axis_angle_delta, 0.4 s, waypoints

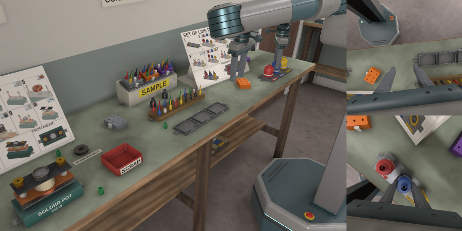R 390 -136 57, 0 0 -100, 59 -81 0, 49. L 369 317 129, 0 0 -100, -4 100 0, 62. Base. Camera -267 1393 651, 60 -62 -52, -72 -70 0

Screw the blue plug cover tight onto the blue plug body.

right position: 0.0 0.0 -0.2; rotation: 0.00 0.00 -1.00 66.1; gripper: 4.3
left position: 0.0 0.0 0.0
base: 0.0 0.0 0.0
